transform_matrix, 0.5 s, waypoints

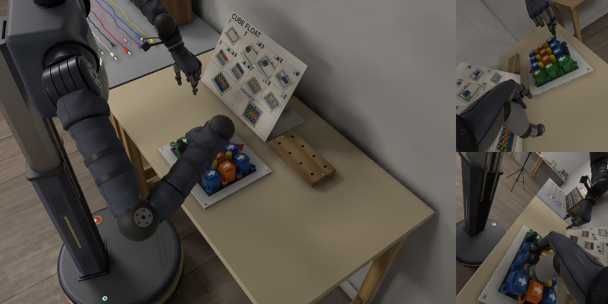R 342 -195 129, 0 0 -100, -30 95 0, 11, tips 15 33 124, 24 60 125, 6 60 125, -10 43 56, -22 42 51. L 385 139 128, 0 0 -100, -50 86 0, 41, tips 15 -8 125, 15 -85 125, 6 -43 74, -10 -40 66, -21 -39 60. Camera 187 -1048 1089, 19 65 -74, 96 -28 0
right matrix: -0.953 -0.303 -0.002 0.342 -0.303 0.953 0.004 -0.195 0.000 0.004 -1.000 0.129; gripper: 0.011; thumb: 0.015 0.033 0.124; index: 0.024 0.060 0.125; middle: 0.006 0.060 0.125; ring: -0.010 0.043 0.056; little: -0.022 0.042 0.051
left matrix: -0.865 -0.502 0.002 0.385 -0.502 0.865 0.000 0.139 -0.001 -0.001 -1.000 0.128; gripper: 0.041; thumb: 0.015 -0.008 0.125; index: 0.015 -0.085 0.125; middle: 0.006 -0.043 0.074; ring: -0.010 -0.040 0.066; little: -0.021 -0.039 0.060

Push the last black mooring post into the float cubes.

right matrix: -0.953 -0.302 -0.002 0.342 -0.302 0.953 0.004 -0.196 0.000 0.004 -1.000 0.109; gripper: 0.000; thumb: 0.015 0.040 0.122; index: 0.023 0.056 0.123; middle: 0.006 0.054 0.122; ring: -0.010 0.043 0.057; little: -0.021 0.041 0.052
left matrix: -0.865 -0.502 0.002 0.385 -0.502 0.865 0.000 0.138 -0.001 -0.001 -1.000 0.128; ring: -0.010 -0.040 0.065
